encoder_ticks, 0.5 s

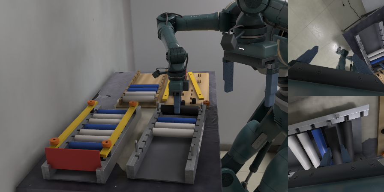R joints 90 27 -104 112 -95 77 110, 377 -61 71, 0 0 -100, -41 -91 0, 29. L joints 134 83 -108 102 -79 115 -139, 355 459 309, -1 0 -100, 35 -93 0, 110. Torso joints 331. Base. Camera 708 1145 590, -15 -93 -35, -98 19 -6
3072,2350,860,3318,964,2919,3297,29,3572,2994,824,3208,1149,3353,468,110,331,0,0,2048

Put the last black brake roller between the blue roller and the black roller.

3060,2347,853,3305,952,2910,3292,22,3572,2994,824,3208,1149,3353,468,110,331,0,0,2048
